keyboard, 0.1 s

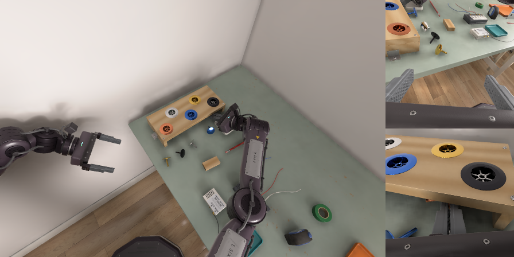R 119 725 498, -69 47 55, 60 -5 80, 2. L -262 623 249, 88 47 -3, 6 -18 -98, 110. Camera 1544, 3 86 51, 100 -4 0

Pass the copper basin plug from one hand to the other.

R> r1 s7 q1 l4 x2
